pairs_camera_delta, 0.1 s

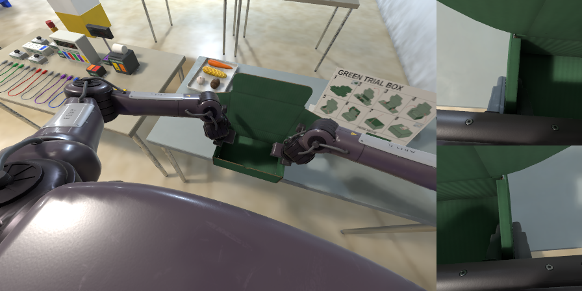R 263 39 673, 13 12 98, 95 27 -16, 9. L 21 -32 715, 13 12 98, 95 27 -16, 9. Base. Camera 1508, 0 -50 -87

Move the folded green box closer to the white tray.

R: position x=+0 y=-1 z=+2 rotation rx=-0.2 ry=-0.2 rz=-0.1 grip=-1 | L: position x=+1 y=-1 z=+1 rotation rx=-0.4 ry=+0.3 rz=+0.2 grip=-1 | base forward=+15 left=+20 turn_left=-3.3
